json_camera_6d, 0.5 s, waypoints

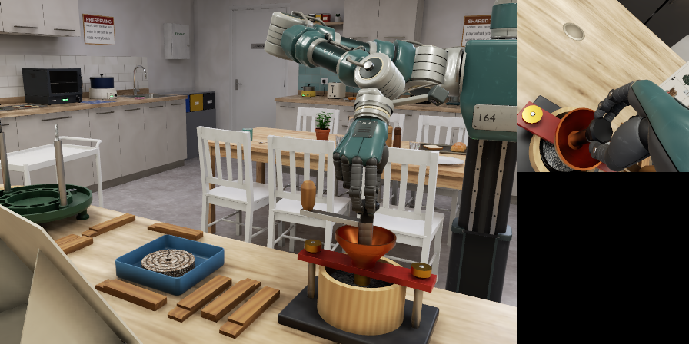R 183 51 752, 4 97 24, -49 23 -84, 29, tips 13 25 124, 24 68 125, 7 70 125, -10 43 56, -22 42 51. Base. Camera 1357, 1 -97 -24
{"arm": {"position": [0.183, 0.051, 0.752], "rotation": [0.869, 0.082, -0.487, -0.492, 0.232, -0.839], "gripper": 0.029, "thumb": [0.013, 0.025, 0.124], "index": [0.024, 0.068, 0.125], "middle": [0.007, 0.070, 0.125], "ring": [-0.010, 0.043, 0.056], "little": [-0.022, 0.042, 0.051]}, "base": [0.000, 0.000, 0.000]}

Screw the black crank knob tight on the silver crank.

{"arm": {"position": [0.182, 0.052, 0.750], "rotation": [-0.132, 0.215, -0.968, -0.991, -0.032, 0.128], "gripper": 0.014, "thumb": [0.020, 0.054, 0.114], "index": [0.022, 0.056, 0.122], "middle": [0.006, 0.057, 0.121], "ring": [-0.011, 0.043, 0.056], "little": [-0.022, 0.042, 0.051]}, "base": [0.000, 0.000, -0.001]}
